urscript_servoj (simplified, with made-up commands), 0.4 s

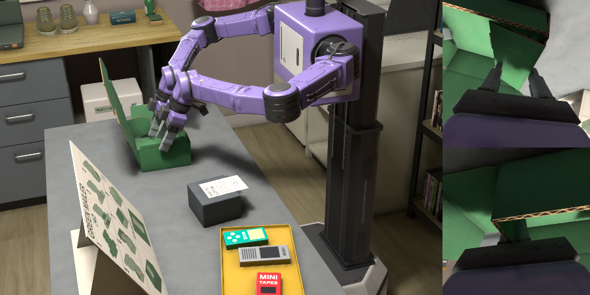R joints 78 35 87 95 -99 -84 91, 586 -116 19, 41 0 -91, 1 100 0, 6. L joints 85 39 88 100 -92 -78 88, 583 92 86, 43 -15 -89, 5 99 -15, 56. Torso joints 722. Base. Camera 808 1725 923, -21 -86 -47, -96 27 -5
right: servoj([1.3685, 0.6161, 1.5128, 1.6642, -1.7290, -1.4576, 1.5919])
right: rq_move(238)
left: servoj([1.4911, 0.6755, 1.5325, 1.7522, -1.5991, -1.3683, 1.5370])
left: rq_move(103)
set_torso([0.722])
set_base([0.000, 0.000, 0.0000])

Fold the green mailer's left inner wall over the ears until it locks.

right: servoj([1.3667, 0.6126, 1.5121, 1.6534, -1.7310, -1.4508, 1.5838])
right: rq_move(255)
left: servoj([1.4841, 0.6636, 1.5261, 1.7301, -1.6048, -1.3671, 1.5329])
set_base([0.000, 0.000, -0.0005])
